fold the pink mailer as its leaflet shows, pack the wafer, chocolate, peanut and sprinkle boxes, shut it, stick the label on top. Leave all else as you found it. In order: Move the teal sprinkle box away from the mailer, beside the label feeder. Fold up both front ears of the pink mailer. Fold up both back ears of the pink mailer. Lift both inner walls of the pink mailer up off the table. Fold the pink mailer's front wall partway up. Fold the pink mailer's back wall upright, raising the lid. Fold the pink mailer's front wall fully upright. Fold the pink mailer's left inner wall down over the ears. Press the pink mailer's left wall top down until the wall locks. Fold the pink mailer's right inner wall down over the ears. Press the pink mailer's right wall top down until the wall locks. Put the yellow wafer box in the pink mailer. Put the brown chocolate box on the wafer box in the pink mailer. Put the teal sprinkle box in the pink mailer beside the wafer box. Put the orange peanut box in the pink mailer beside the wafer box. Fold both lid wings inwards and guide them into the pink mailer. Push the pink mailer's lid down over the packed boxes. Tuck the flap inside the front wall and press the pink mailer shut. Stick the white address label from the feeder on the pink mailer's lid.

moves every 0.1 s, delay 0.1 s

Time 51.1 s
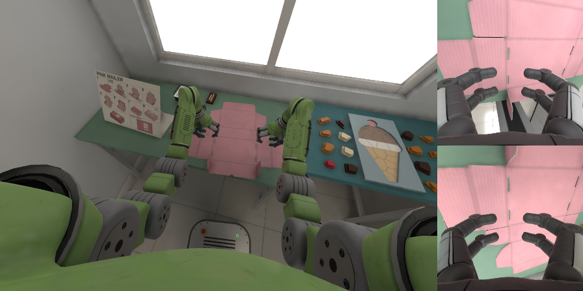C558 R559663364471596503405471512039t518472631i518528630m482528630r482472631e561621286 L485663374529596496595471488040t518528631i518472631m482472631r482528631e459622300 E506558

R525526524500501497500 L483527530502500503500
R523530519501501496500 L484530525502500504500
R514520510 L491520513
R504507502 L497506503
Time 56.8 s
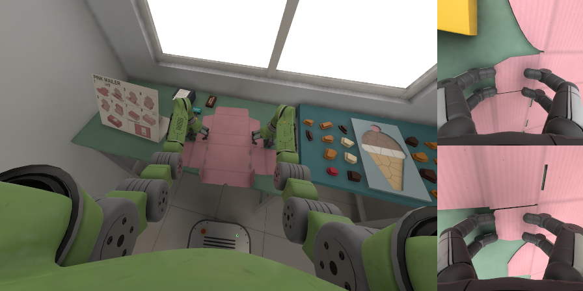C558 R558686374477597502403477509042t518470631i518528630m482528630r482471631e560620296 L469686382524597499597476492042t518528631i518470631m482470631r482528631e454621305 E506558

R494485499500499499500t500507499 L505485498i500506498m500506498
R492482499500500498500 L508481498500500501500m500507498
R489481499499500498500t500507498r500505499 L510480497500500502500i500507498
R485480500499500499500 L514480496500501502500i500508498m500508498
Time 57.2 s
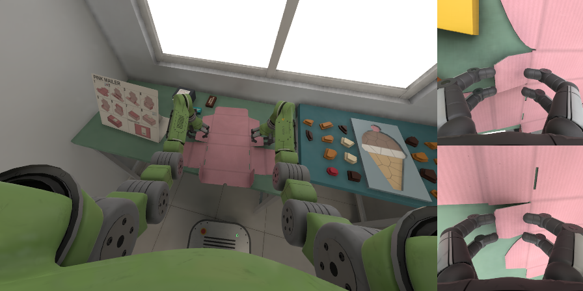C558 R556679375480598502402480508041t518470631i518528630m482528630r482471631e559620296 L470679382521598499597479492042t518528631i518470631m482470631r482528631e454621305 E506558

R481481501t500507498 L519482496m500508498
R475485501500500500500t500507498 L525486496
R470492501500500501500t500506499 L530492495499500499500i500507499m500507499
R467502502499500502500t500504500 L533502495499500498500i500505500
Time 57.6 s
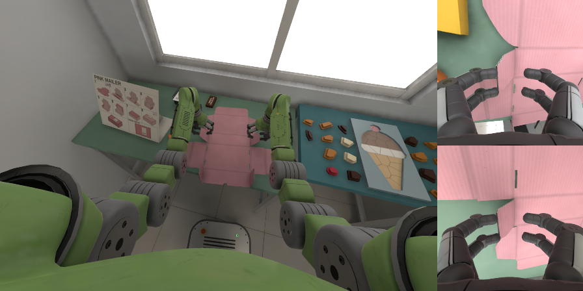C558 R548670376482598503402482508036t518475628i518528630m482528630r482476628e556618298 L478671382519598499598481491037t518528631i518475628m482475628r482528631e458619307 E506558

R467511502499500503500t500501502r500497503 L534512495498500497500i500501502m500502503
R469520502499500504500t500497504r500493505 L531520495498500497500i500496505m500497506
R473528501t500494506r500490507 L526527495498500497500i500491507m500491508
R477524503500500503500t500494504r500494503 L523521499500500497500i500493503m500493504
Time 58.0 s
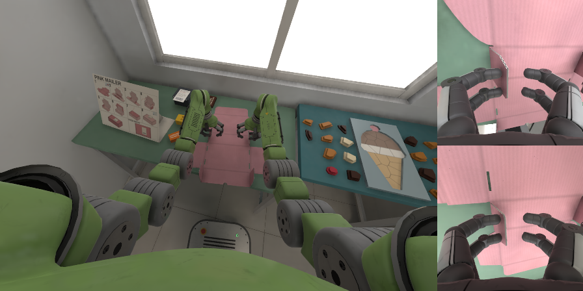C558 R535675377479598501403479508034t518477629i518528630m482528630r482476630e550617299 L492675381521598497597479492034t518528631i518478629m482478630r482528631e463619307 E506558

R481520500501500503500t500495503r500498500 L518520496501500497500m500494502
R488517497t500496502 L511518494i500497500m500495501
R495514496t500498500 L505514496m500496501
R499509498 L502508499
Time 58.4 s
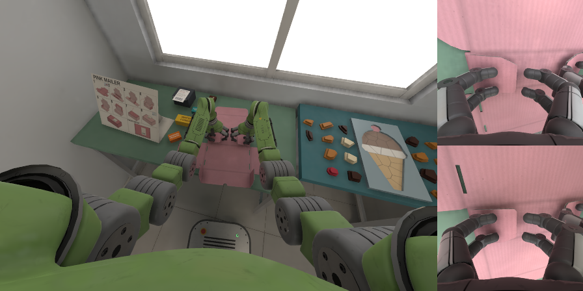C558 R528683376476597502403476508040t518472632i518528630m482528630r482472631e548619298 L498683379524597498597476492039t518528631i518473631m482472632r482528631e466621305 E506558

R500502500 L500503499m500497501
R503490499t500499500 L497491500
R507476499 L493477500
R511464497 L488464500
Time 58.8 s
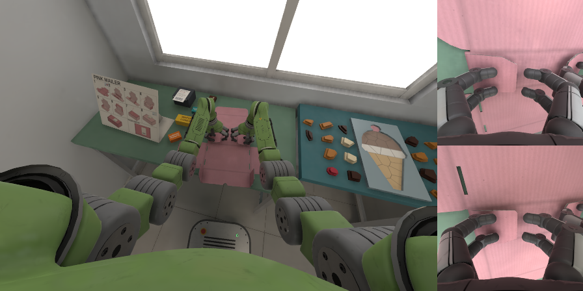C558 R529681376476597502403476508040t518472631i518528630m482528630r482473630e548619298 L498681379524597498597476492040t518528631i518472631m482470632r482528631e466620305 E506558

R513461494t500501500 L485460497m500500499
R518465489 L480464493m500502499
R524472485 L474472490
R530482479 L466483486
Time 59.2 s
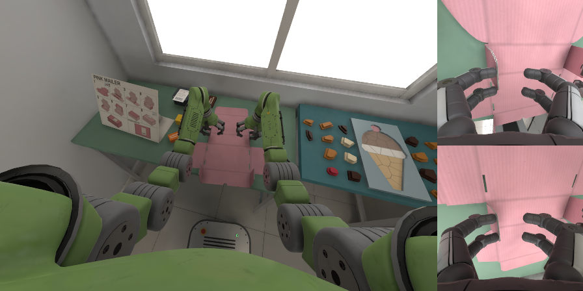C558 R536666374476597503403476508039t518472631i518528630m482528630r482472631e551618296 L490666378525597499597475492040t518528631i518472631m482470631r482528631e463620304 E506558

R535490474 L460490482m500501500
R537498471 L457498480
R538503470 L456503479
R539510471 L456510479
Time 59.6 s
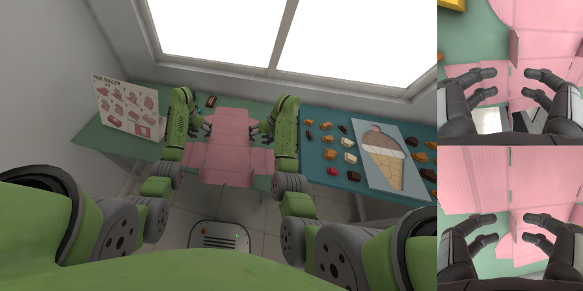C558 R551663363476597503403475508039t518472631i518528630m482528630r482472631e556621288 L473663370525597499597475492040t518528631i518472631m482471631r482528631e456623297 E506558

R538516472 L457516480
R536520473 L459520481
R536523473 L460522482
R536523473 L460524482
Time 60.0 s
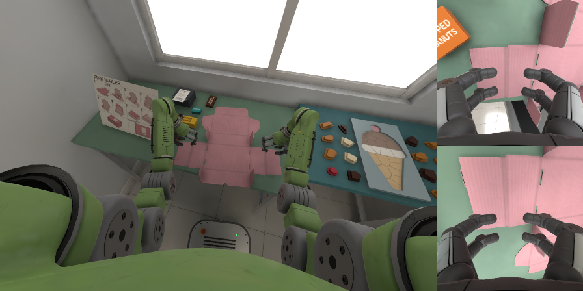C558 R568671352475597502403475508039t518472631i518528630m482528630r482472631e561625279 L455670362525597498596475492040t518528631i518472631m482472631r482528631e449627289 E506558

R533521475 L462522483
R520513484 L477513489
L492504495
hold
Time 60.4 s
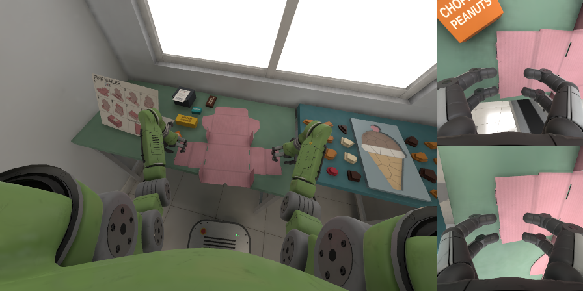C558 R579678344475597502403475508039t518472631i518528630m482528630r482472631e565629273 L442678356525597498596475492040t518528631i518472631m482472631r482528631e445630283 E506558

hold
hold
R500500499
hold
L500498499
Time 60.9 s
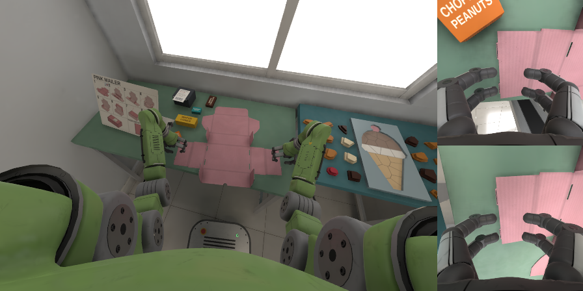C558 R579678344476597502403476508039t518472631i518528630m482528630r482472631e564629273 L442678356524597498597475492040t518528631i518472631m482472631r482528631e445630283 E506558

hold
hold
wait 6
R500500500
hold
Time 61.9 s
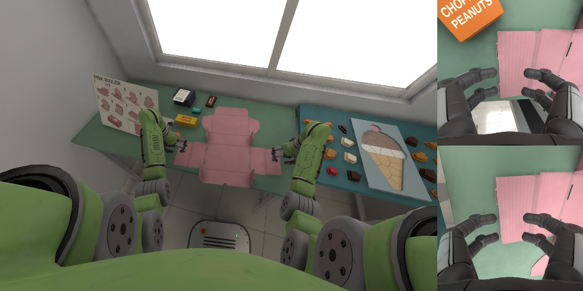C558 R579678344476597502403476508039t518472631i518528630m482528630r482472631e564629273 L442678356524597498597475492040t518528631i518472631m482472631r482528631e445630283 E506558

hold
hold
R499511499 L501511499
R498521499500501500500 L502522499
R497519500 L504521500
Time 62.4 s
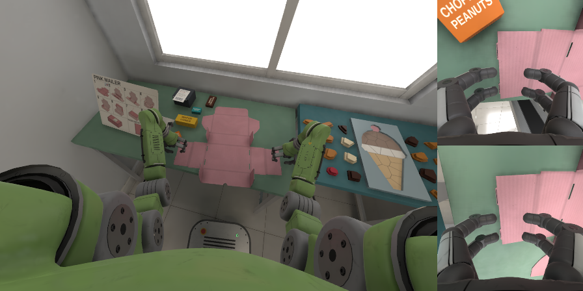C558 R579680344476597502403476508039t518472631i518528630m482528630r482472631e564629273 L443680356524597498597476492040t518528631i518472631m482472631r482528631e445631283 E506558

R496511500 L505513500
R494505500 L506506498
R493500499 L506500497
R494494499 L505495497500500500500
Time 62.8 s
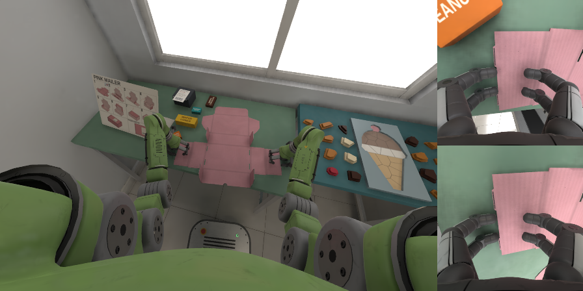C558 R577686345476597502403476509039t518472631i518528630m482528630r482472631e563631272 L444686356524597498597476492040t518528631i518472631m482472631r482528631e446632282 E506558

R496488499 L505490498m500501500
R495484500t500503499 L505485499i500503499m500503499
R493481500 L506481498i500505499m500505499
R490480500t500505498r500503499 L509480497i500506498m500506498
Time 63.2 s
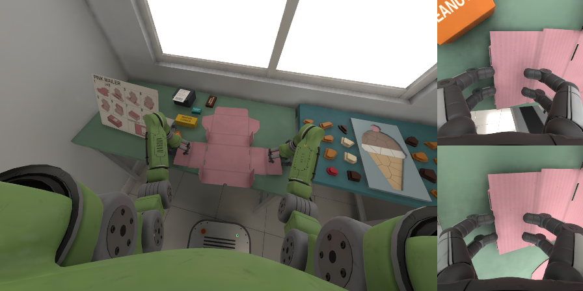C558 R576682345477597502403476509043t518469632i518528630m482528630r482470631e563630272 L446682356524597498597476492044t518528631i518468632m482468632r482528631e446632282 E506558

R486480500t500506498r500504499 L514480497i500507498m500507498
R481480501 L519480497i500508498m500508498
R479483501t500507498r500505499 L522482497i500509498m500509498
R484491500 L518490497i500509498m500509498
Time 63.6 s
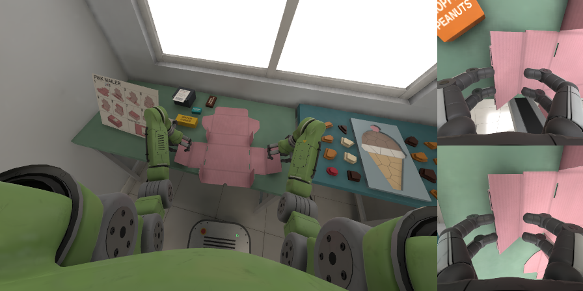C558 R572673346477597503403477509042t518469631i518528630m482528630r482470630e562628273 L450673356523597499597477492043t518528631i518468631m482468631r482528631e448630282 E506558

R493499500t500506499 L510498497i500508499m500508499
R510508498t500504500 L493508499e497497500
R524516496 L477516501i500503501m500503501e493499502
R525521497t500498501r500501501 L475522501i500501502m500501502e492502501
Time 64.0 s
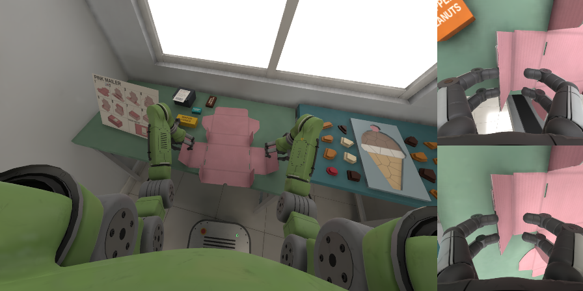C558 R570672346477597502403476508036t518476629i518528630m482528630r482473629e561628273 L452671356523597498597477492036t518528631i518476628m482476628r482528631e448629283 E506558

R518523497t500496501r500499501 L480523501i500497502m500497502
R511524497r500498501 L488524500i500495501m500495501
R505524497 L494525499
R502515499 L497516499
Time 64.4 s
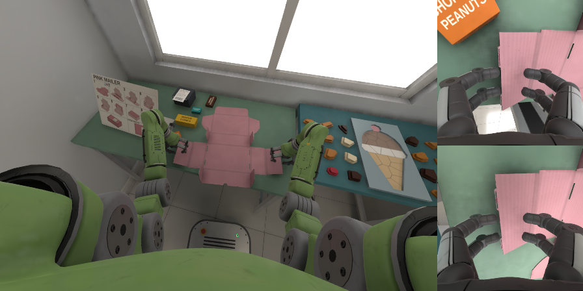C558 R578682344475597502403475509038t518473630i518528630m482528630r482474631e564630272 L444681356524597498597475492036t518528631i518475630m482475630r482528631e445629282 E506558

L499505499
hold
hold
R491499500 L508499498
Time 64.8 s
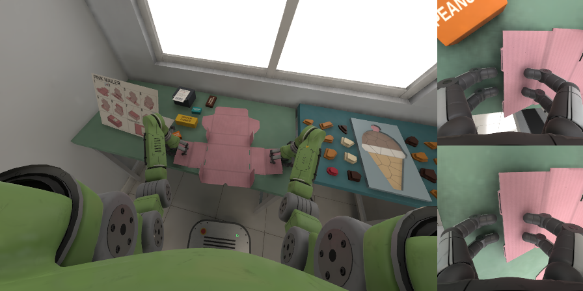C558 R579686344476597502403476509039t518473630i518528630m482528630r482473631e564631272 L443686356524597498597476492039t518528631i518473630m482473630r482528631e445631282 E506558

R483499501 L517498497
R481493501 L519493497
R482486501 L518486497
R482478501 L518478497
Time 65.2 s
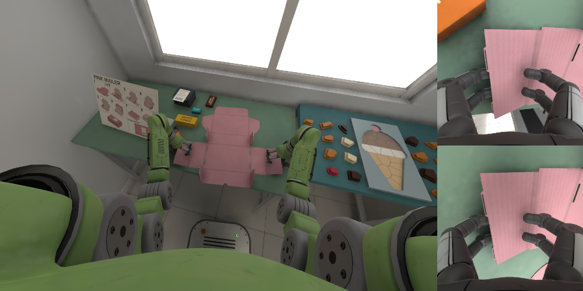C558 R573685345476597502403476509039t518473630i518528630m482528630r482473631e562631271 L449685355524597498597476492039t518528631i518473630m482473630r482528631e447631281 E506558

R481472501 L518472497500500500500
R481470501 L519470498
R480471501 L521471498
R477472502 L523473497
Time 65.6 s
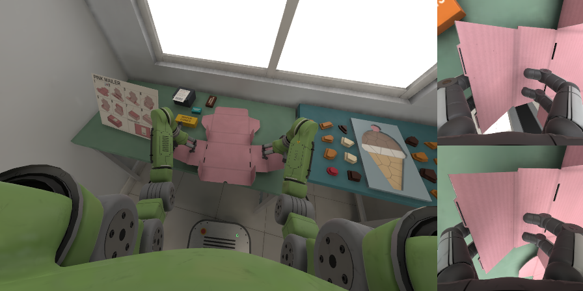C558 R565674346476597502403476509039t518472630i518528630m482528630r482472631e560629271 L457674355524597498597476492040t518528631i518472631m482472630r482528631e450629280 E506558

R475474502r500501499e497496504 L525474496e507484501
R472477502 L527476496
R471479502r500502499 L529479496m500501500
R469483502t500501500 L531484496i500502500
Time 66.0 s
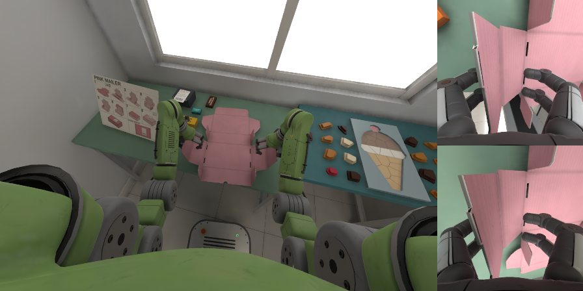C558 R554663347476597502403476509040t518472631i518528630m482528630r482471631e557628273 L468664354524597498597476492041t518528631i518471631m482471631r482528631e453624281 E506558

R467487503 L532487496i500502500
R466491503 L533491495i500502500m500502500
R467494503 L533495495
R472498502 L528498496
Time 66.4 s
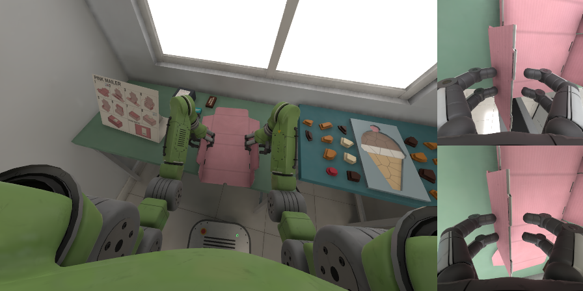C558 R540658348476597502403476508040t518472631i518528630m482528630r482472630e552626275 L482658353524597498597476492040t518528631i518472631m482472631r482528631e457623282 E506558

R481498501r500500501 L519497497
R498487499t500501500 L502486499
R513474497 L486475501i500501499
R520469495t500501500 L480469501500499500500
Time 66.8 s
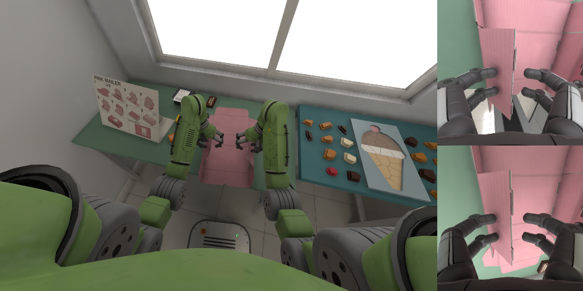C558 R533655348476597502403476509040t518472631i518528630m482528630r482472631e550625276 L489655352524597498597476492039t518528631i518473631m482473631r482528631e460622282 E506558

R520473491500500499500r500500499 L482472500500498501500i500499500
R512488478500500497500 L495485499500493502500m500500499
R504503465500500495500 L508499498500488504500m500499500
R499513458499500493500t500499500 L517507497499485505500
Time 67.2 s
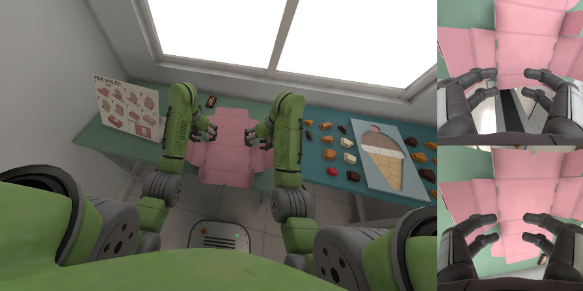C558 R540645344478597502403478509039t518473631i518528630m482528630r482472631e552614271 L483645353523597499597477497039t518528631i518473630m482473631r482528631e458614283 E506558

R497517456499500493500 L520509497500483505500
R497519455499499493500 L520511497500483505500
R497520455498499492500 L520511497500483505500
R497526460498500492500 L520511497500483505500
